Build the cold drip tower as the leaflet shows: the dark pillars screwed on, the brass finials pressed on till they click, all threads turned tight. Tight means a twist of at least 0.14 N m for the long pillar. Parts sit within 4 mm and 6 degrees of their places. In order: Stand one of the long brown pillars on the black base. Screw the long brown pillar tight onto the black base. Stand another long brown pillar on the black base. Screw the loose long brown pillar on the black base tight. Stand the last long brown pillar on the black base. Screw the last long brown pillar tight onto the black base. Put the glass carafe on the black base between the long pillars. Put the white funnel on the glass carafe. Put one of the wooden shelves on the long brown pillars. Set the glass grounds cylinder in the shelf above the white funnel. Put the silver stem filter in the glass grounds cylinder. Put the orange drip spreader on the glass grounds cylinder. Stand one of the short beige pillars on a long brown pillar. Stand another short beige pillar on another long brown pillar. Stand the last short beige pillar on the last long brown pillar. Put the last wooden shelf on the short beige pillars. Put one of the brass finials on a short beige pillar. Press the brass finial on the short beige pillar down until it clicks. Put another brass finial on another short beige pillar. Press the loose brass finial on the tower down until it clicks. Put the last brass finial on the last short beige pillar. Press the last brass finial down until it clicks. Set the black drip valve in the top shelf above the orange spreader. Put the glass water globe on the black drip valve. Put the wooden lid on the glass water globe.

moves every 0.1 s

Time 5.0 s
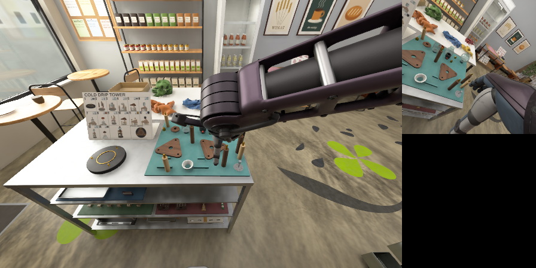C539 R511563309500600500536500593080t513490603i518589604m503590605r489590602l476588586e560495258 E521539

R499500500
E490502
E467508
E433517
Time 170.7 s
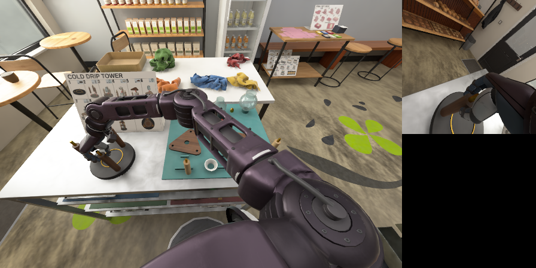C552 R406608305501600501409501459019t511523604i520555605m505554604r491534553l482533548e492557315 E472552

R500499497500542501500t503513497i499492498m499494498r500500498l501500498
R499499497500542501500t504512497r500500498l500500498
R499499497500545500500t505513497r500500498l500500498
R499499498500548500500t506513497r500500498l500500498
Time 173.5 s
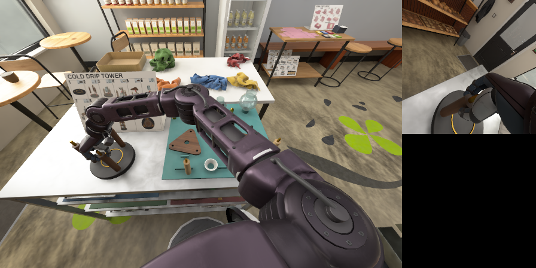C552 R406607305501600501405501469019t512522604i519555605m505554605r492534554l482533549e493554316 E472552

R500500497500540501500t502514496i499493498m500491497l501500498
R500499497499541500500r500500498l501500498
R499499498500545500500r500500498
R499499498501550500500r500500498l500500498
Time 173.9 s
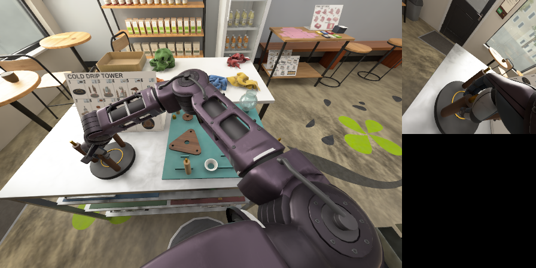C552 R407608305501600500405501531018t511523604i519554605m506554605r492534552l483533547e492547316 E472552

R499499498501552501500
R499499497501547501500t503514496r500500498l500500498
R499499497501529500500
hold
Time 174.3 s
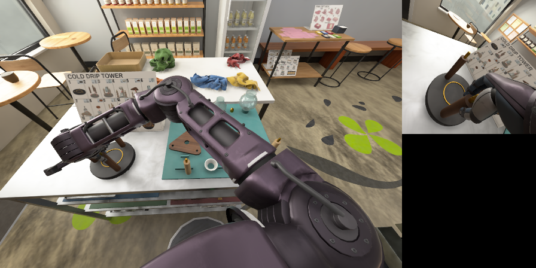C552 R407607305500600500441500581018t511523604i519554605m506554605r492534550l482533545e483548310 E472552

Rt504514496m499491496r500501498l500501499
hold
R499499498500500500500t503510498i500496499m499493497
R499499498500501500500t500503500i500499500m500498500r500499501l500499500
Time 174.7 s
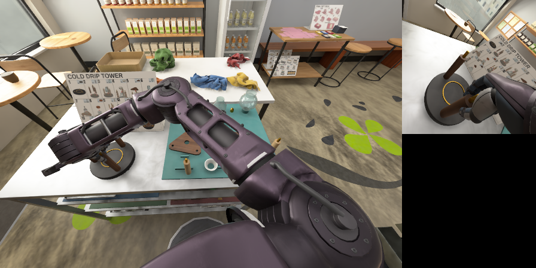C552 R406607305500600501442500582018t512523604i519554605m505553605r492535548l482534544e482548309 E472552

R499499498500497500500t500499500i500501500m501502500r500499501
R499499497499480499500t500497500i500504500m501504500
R500500498499463499500t500495500i500506500m501507500r500500501l500500501
R501500499500456500500t501495499m500507499r500500502l500500502e528519518
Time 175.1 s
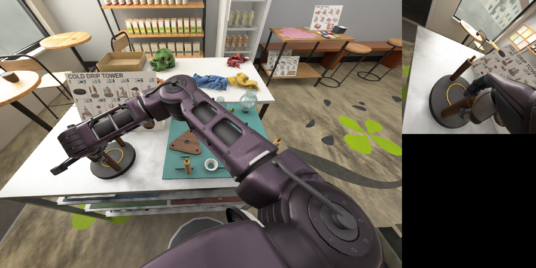C552 R406607305501600500422501563025t511520604i520557605m506558606r492534549l482533544e487548313 E472552

R501499499500455500500t501497500m500505500r499501504l500500503
R501500500500455500500t501499500i500502500m499502500l500501503
R500500500499456500500m499500500r500499503l500500503
R499499500499457500500r500499502l500500502
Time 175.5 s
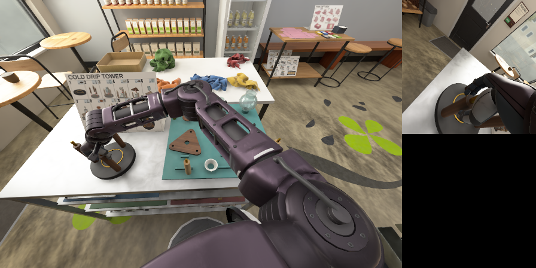C552 R406608305501600500400501501032t512517604i520561605m505562605r491534553l482533548e494554317 E472552

R499499500500457500500m500499500r500500502l501499502
R500500499500455500500l501500501
R500500498500455500500t501505500i500496500m500495500r500501501l500500501
R500500498499460501500m500495500r500500501e470504480
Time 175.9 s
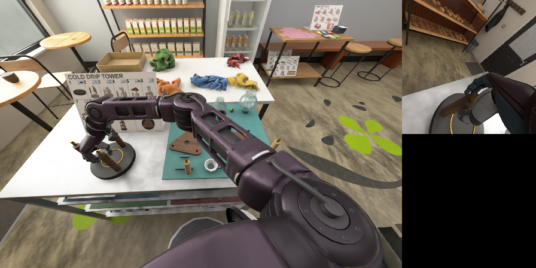C552 R406608305501600500420501440031t512517604i520561605m505561605r492534555l482533550e488561313 E472552

R500500498500466501500m500495500
R500499499501479500500t500504500i500496500m500495500
Rt500499500i500496500m500496500
R499499499501514500500
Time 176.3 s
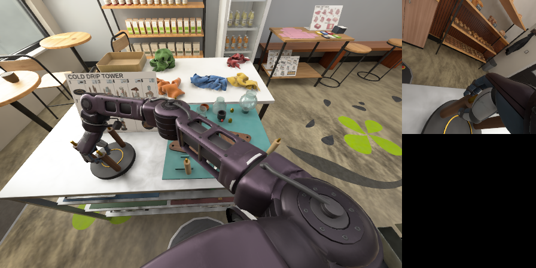C552 R407608305500600500444500417022t513520605i520555605m505555605r492534555l482533550e480560306 E472552

R499500499501534500500t500504499i500501500m500499499
R501500500500543500500t500510498i500499499m500497498r500500498l501500499e535491526
R501499499500544501500t501515497i499496499m500495498l501500498
R501499498500543501500t502515496i499494498r500500497
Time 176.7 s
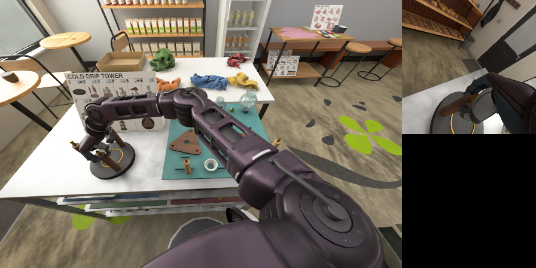C552 R406607305501600501408501461019t511522604i520555605m505553604r492534554l482533549e492556316 E472552

R500499497500541501500i499493499m500493498l501500498
R500499496500540501500i499493498m500492497r500500498l501500498
R500499497500543500500r500500498
R499499497500548500500t505513497r500500498l500500498
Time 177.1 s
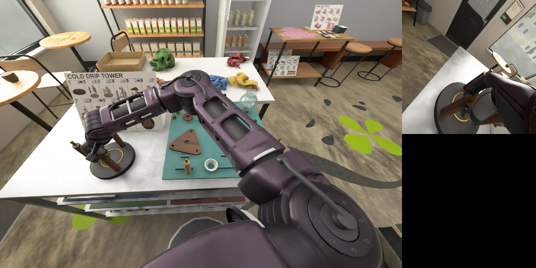C552 R407608305501600500403501522018t510523604i520555605m506553605r492533552l483533547e493547316 E472552

R499499497501551500500m499492497r500500498l500500498
R499499497501552500500
R498498497501540500500t502506499i500497500m500496499
R498498497501519500500t499500500i500501500m501501500r500500501l500500501
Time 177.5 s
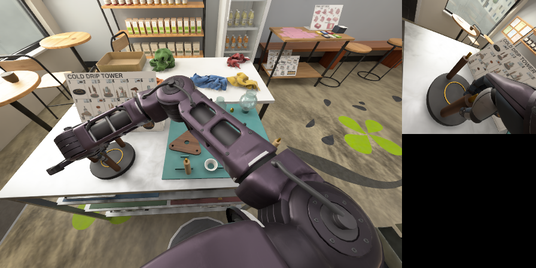C552 R407608305500600500439500580018t511523604i519555605m505553605r492533550l482533545e484548310 E472552

R499499497501494500500t500498500i500502500m501503500
R499499497500471500500t501496500i500505500m500504500
R499499498500458500500t501496500m500504500
R500500500500455500500i500503500e526517516
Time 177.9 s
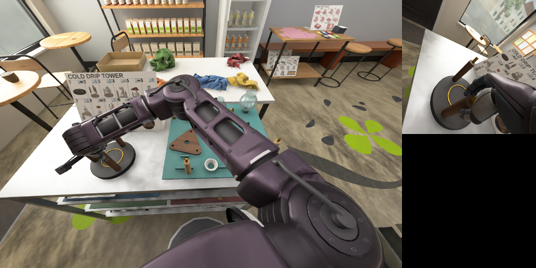C552 R406607305500600500417500556026t510519604i520559605m505558605r492533551l482533546e489549314 E472552

R501500500500455500500m500503500r500500501l501500501
R501500500500455500500t501499500i500501500m500503500r500500502l500500501
R500499500500456500500t502499500r500501503l500500502
R499499500500457500500i500501500r500501503l500500503
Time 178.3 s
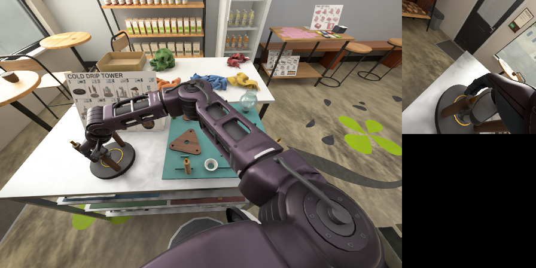C552 R406607305501600500400501492030t511518604i520560605m506561605r492533553l482533547e495554317 E472552

R499500500500457500500i500501500r500500502
R499500500500455500500r500500502
R500500498500456500500t500505500i500496500m500494500l500500501
R500500497500462500500e468498477
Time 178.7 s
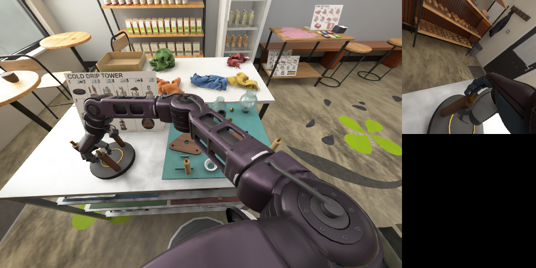C552 R406607305501600500425500434030t512518604i520560605m506561606r492534555l482533550e487561311 E472552

R500500498500473500500i500496500
R500499499501486501500t500499500i500495500m500495500
R500500499501503500500t500501500i500499500m500499500
R500500500501525499500t500506499i500499500m500498499r500500499l500500499
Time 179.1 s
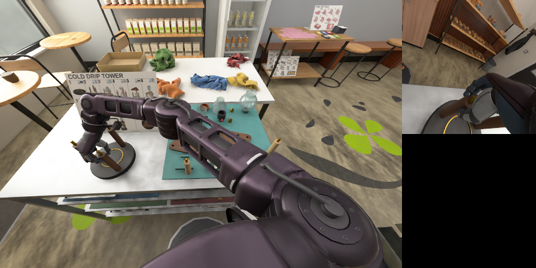C552 R406608305500600500441500419023t513519605i520555605m506554606r492534556l482533550e481560307 E472552

R500500500501540500500t501512498i500498499m500496498r500500497l500500498
R501499499500544501500t501516496i499495498m499494497l501500498e531488523
R501498498500543501500l501501498
R500499497500542501500t503514496i499493498m499493497r500500498l501501498
